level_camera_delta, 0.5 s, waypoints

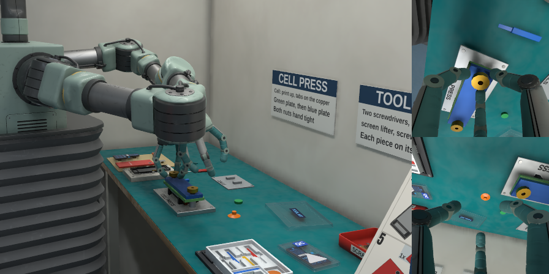R 14 341 1223, 36 93 8, -8 -5 100, 70, tips 0 -43 146, 37 21 146, -37 22 147. L -87 423 1435, 0 100 0, 25 0 97, 36, tips 0 26 147, 23 -13 146, -23 -13 147. Base. Camera 1290, 0 22 98, 100 -1 0

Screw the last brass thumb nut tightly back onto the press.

R500500500500500500500t500500500i500500500m500500500 L500500500499413500474t500489498i490506498m510506498 B500500500
